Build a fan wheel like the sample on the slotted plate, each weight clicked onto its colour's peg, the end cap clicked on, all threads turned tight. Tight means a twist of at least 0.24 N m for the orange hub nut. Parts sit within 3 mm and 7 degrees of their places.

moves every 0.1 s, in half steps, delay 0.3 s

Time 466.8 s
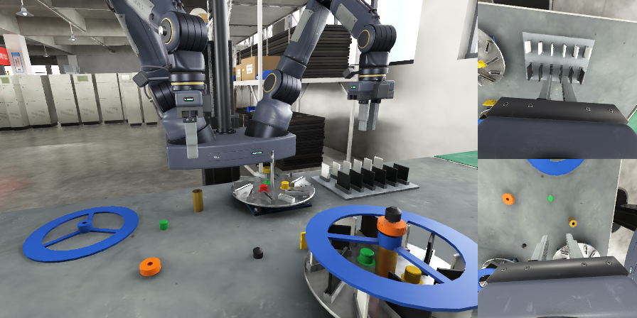C517 R472536381499600500476500597036e428433428 L589534431500600500596500528019e575428492

R491596499
R499576502
R499548502
R499522502
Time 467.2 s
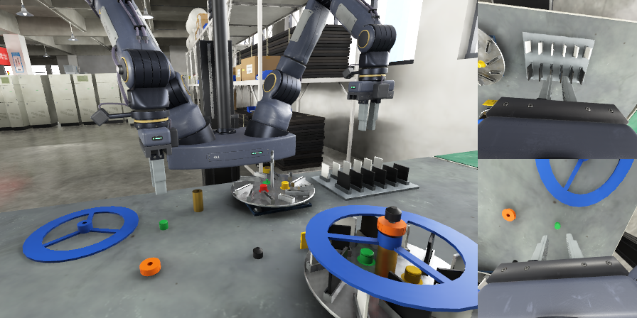C517 R458556375499600500456500590036e425443417 L589534431500600500596500528019e575428492

hold
R501500503
hold
hold
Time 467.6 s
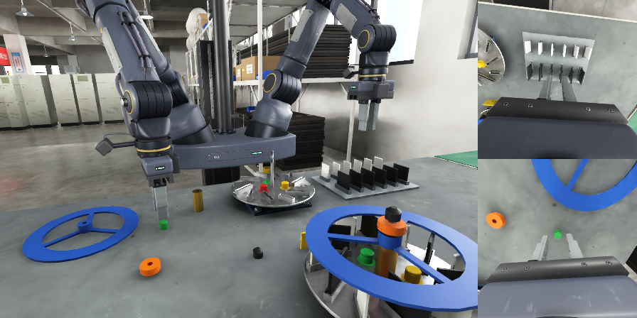C517 R458565375499600500456500590036e426446413 L589534431500600500596500528019e575428492

hold
R502508504
R505516503
R503526502
R500530500
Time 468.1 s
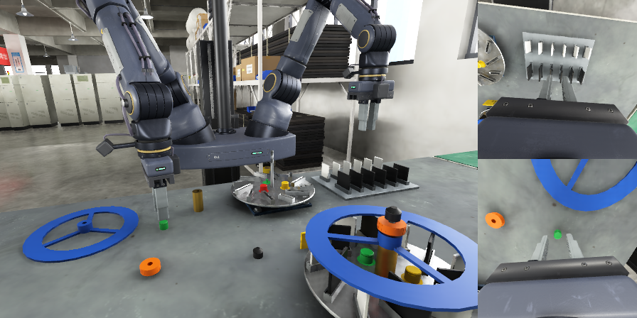C517 R458565375499600499456500590036e426446413 L589534431500600500596500528019e575428492

R499526502
R499518502500500500464
R499508502
hold
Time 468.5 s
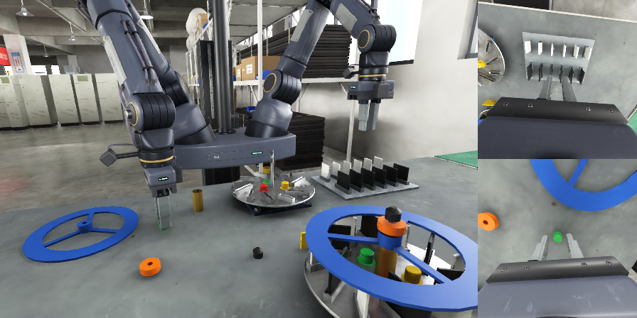C517 R458571375499600500456500590036e428449410 L589534431500600500596500528019e575428492

hold
hold
hold
hold
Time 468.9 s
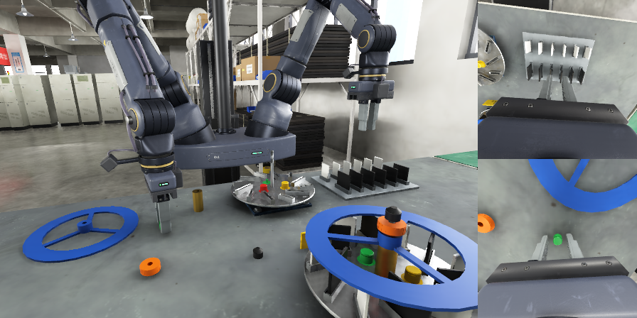C517 R458573375499600500456500590032e428450409 L589534431500600500596500528019e575428492

hold
R501496503
R501486503
R503472502
R513448509500492500500
R530430523498484499500
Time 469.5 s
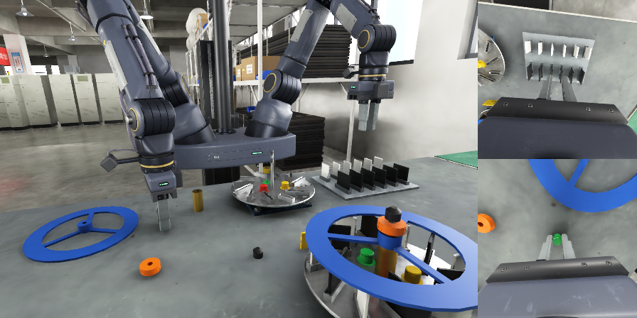C517 R458573375499600500456500590017e428450409 L589534431500600500596500528019e575428492

R560438544500470500500
R588462563500456500500
R607486574502446501500
R613496579501444498500
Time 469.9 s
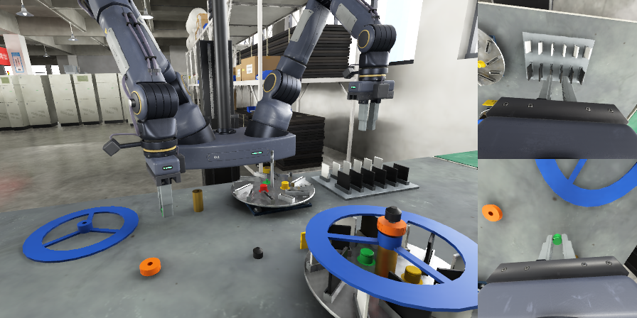C517 R463562378499600499450501586017e428443416 L589534431500600500596500528019e575428492

R615500580501444498500
R616500583501442498500
R614500581500442500500
R615498580500442500500
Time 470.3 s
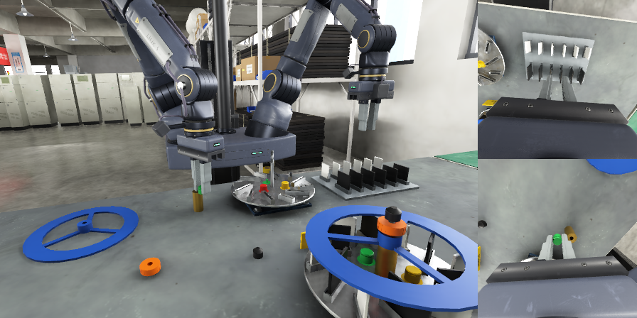C517 R481559390499600499425500566017e436441416 L589534431500600500596500528019e575428492

R602498571501448498500
R586500562501456498500
R556500542501470498500
R530500523500484500500
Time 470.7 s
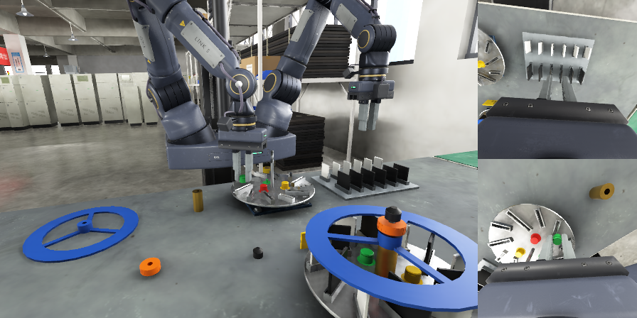C517 R505559407499600499405499530017e451443414 L589534431500600500596500528019e575428492

R510498507
R501500503
R499504502
R497512501
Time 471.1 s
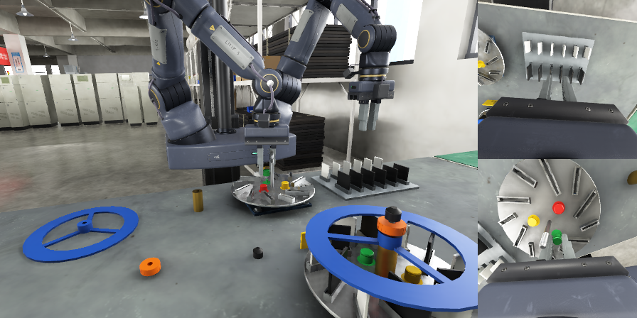C517 R518559416500600499400500507017e461446413 L590534431500600500596500528019e575428492

hold
hold
hold
hold
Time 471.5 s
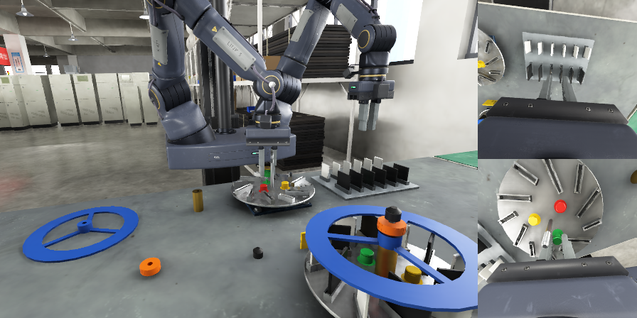C517 R519560416499600499400500507017e463447413 L590534431500600500596500528019e575428492

R496502502
R496506502501498498500
R497508501501494498500
R497510501500488500500
R497510501500478500500
R497508501500472500500
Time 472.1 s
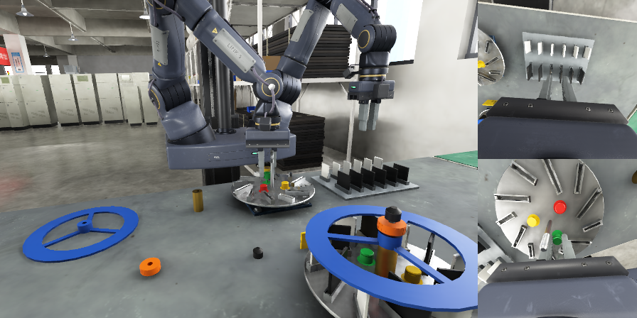C517 R518561416500600500400500507017e463447413 L590534431500600500596500528019e575428492

R498510499500468500500
R498512499498470499500
R497506501498480499500
hold
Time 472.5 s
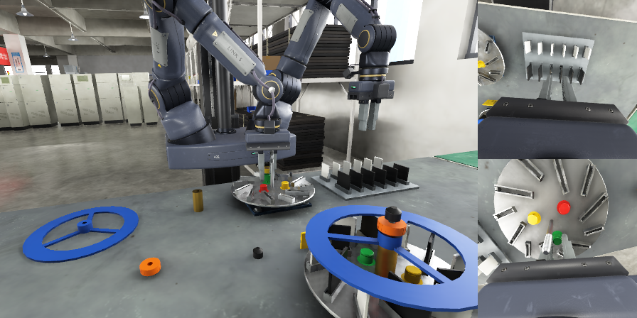C517 R518563416500600500400500493017e463449411 L590534431500600500596500528019e575428492

hold
R497506501
R497512501
R497516501
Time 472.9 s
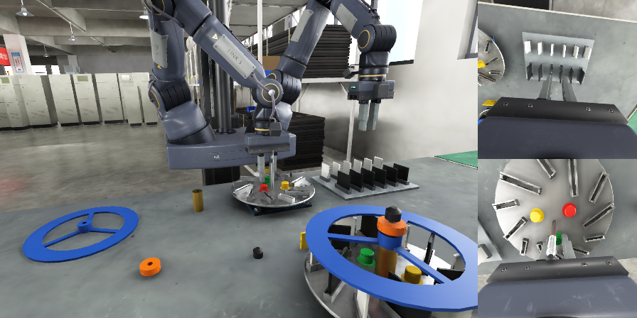C517 R518564416500600500402500479017e463450410 L590534431500600500596500528019e575428492

R497520501
hold
hold
R498508499
R497502501
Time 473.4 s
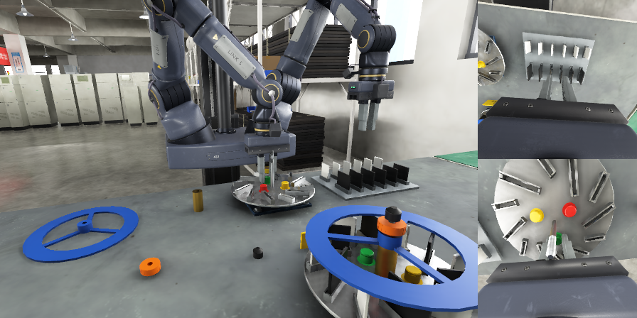C517 R518565416500600499402500479018e463450409 L589534431500600500596500528019e575428492

hold
R497500501
hold
hold
R498500499500500500510
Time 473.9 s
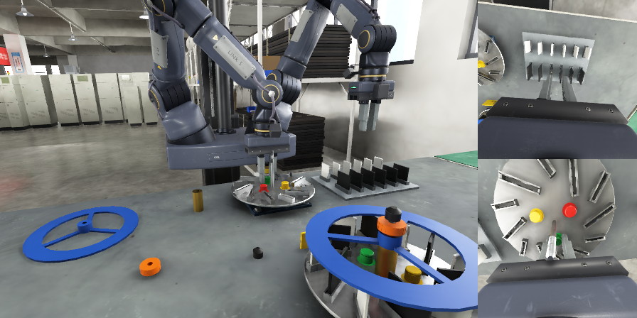C517 R518565416500600500402500479017e463451410 L590534431500600500596500528019e575428492

hold
hold
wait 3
R498492503
R498478503
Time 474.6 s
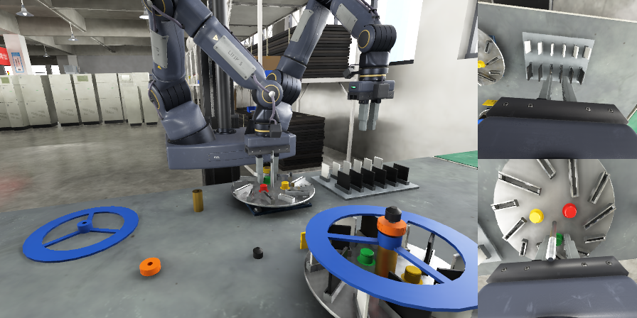C517 R518565416500600500402500479027e463451409 L590534431500600500596500528019e575428492

R499466502
R499462502
R488470496500508500515
R472484488500522500500
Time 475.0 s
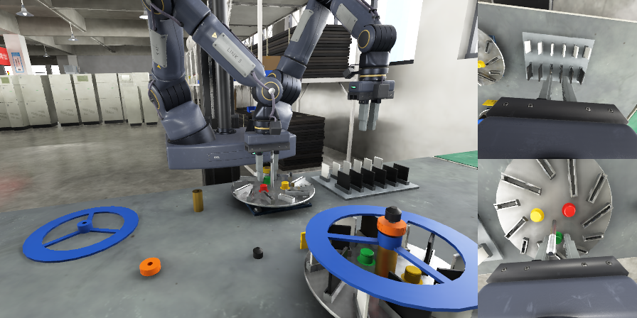C517 R518561416500600500402500479027e461449410 L590534431500600500596500528019e575428492

R442494475500544500500
R409500459500572500500
R381500447500592500500
R367500439500604500500
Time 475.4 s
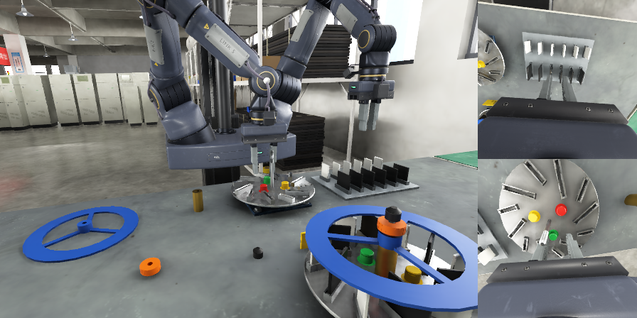C517 R513557414500600499400500494042e455445413 L590534431500600500596500528019e575428492

R375498442500600500500
R384498446500592500500
R408498458500574500500
R438500474500548500500
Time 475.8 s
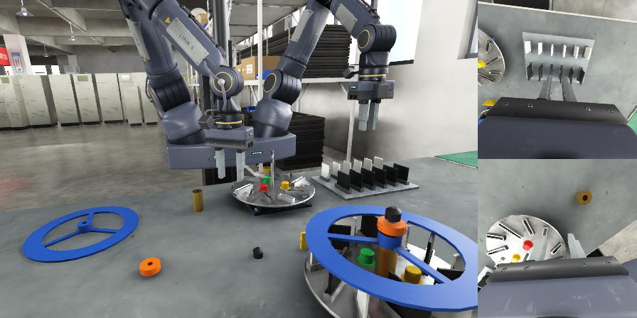C517 R491557403500600500414500552042e443440416 L589534431500600500596500528019e575428492

R470500487499522502500
hold
hold
R501498503500500500500
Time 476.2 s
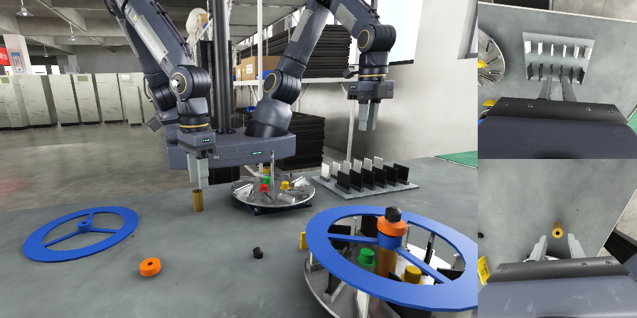C517 R475557395501600500446500584042e433438421 L589534431500600500596500528019e575428492

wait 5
R501500503
hold
hold
hold
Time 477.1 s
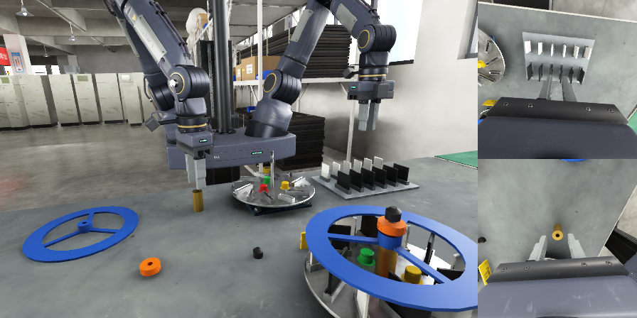C517 R474557395500600500447500585042e433437421 L589534431500600500596500528019e575428492

R499510502
R499520502
R499532502
R499538502
R499532502
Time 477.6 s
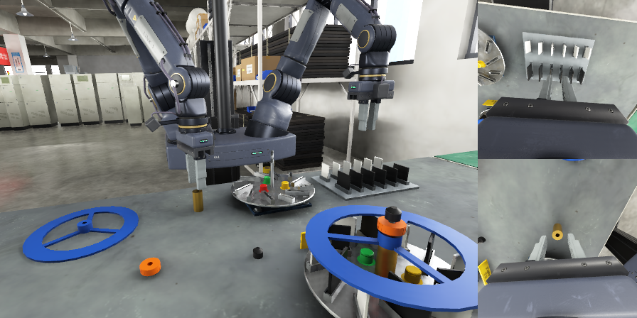C517 R474558395500600500447500585042e433438421 L589534431500600500596500528019e575428492

R499522502500500500460
R499510502500500500460
R499502502500500500460
hold
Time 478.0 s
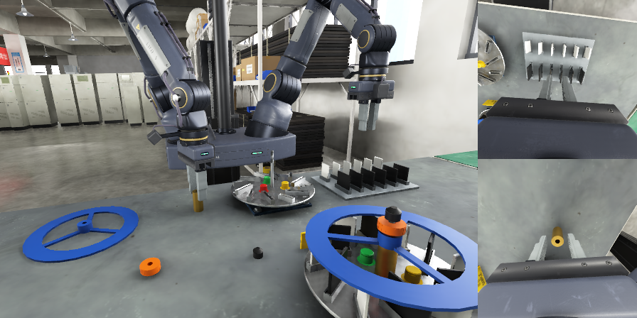C517 R474566395500600500447500585042e437442415 L589534431500600500596500528019e575428492

R499498502500500500463
hold
hold
R500486500
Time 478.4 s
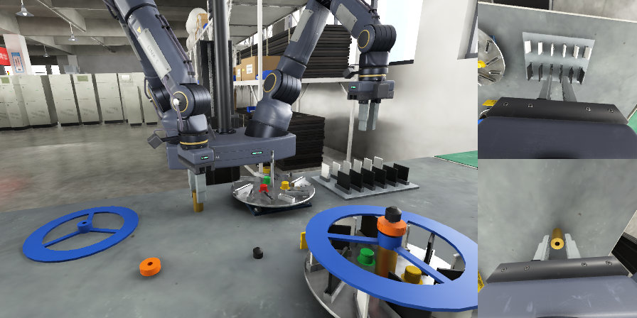C517 R474567395500600500448500585024e437442415 L589534431500600500596500528019e575428492

R502468501
R518438505
R540410513
R579394523
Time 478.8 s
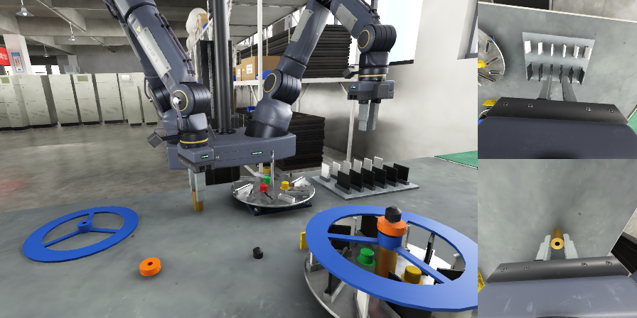C517 R474565395500600500447500585024e437442416 L589534431500600500596500528019e575428492

R611392533
R630400537
R638406540
R629436538
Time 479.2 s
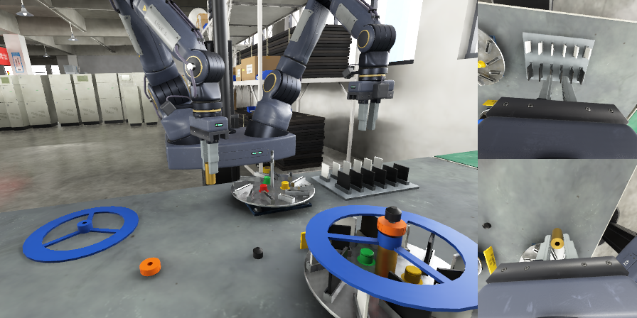C517 R485547398500600500447500585024e435435424 L589534431500600500596500528019e575428492

R611466533
R579488523
R542496512
R515500506
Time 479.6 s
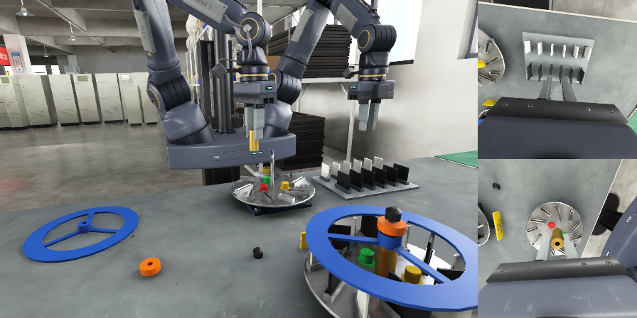C517 R515531407499600500447499585024e450433426 L590534431500600500596500528019e575428492

hold
R497504501
R497510501
R497510501
